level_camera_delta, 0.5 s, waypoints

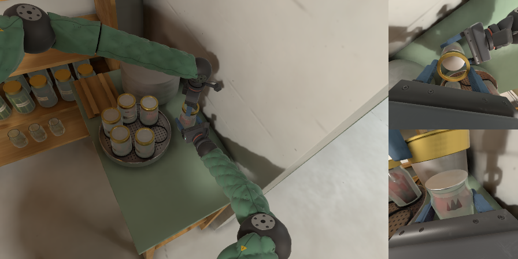R 113 930 655, -44 16 88, 89 -1 45, 77. L 119 827 645, 0 100 0, -23 0 -97, 71. Base. Camera 1811, 14 83 54, 99 -16 0

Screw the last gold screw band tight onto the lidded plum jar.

R500500500500500500490 L499514501500500500490 B500500500
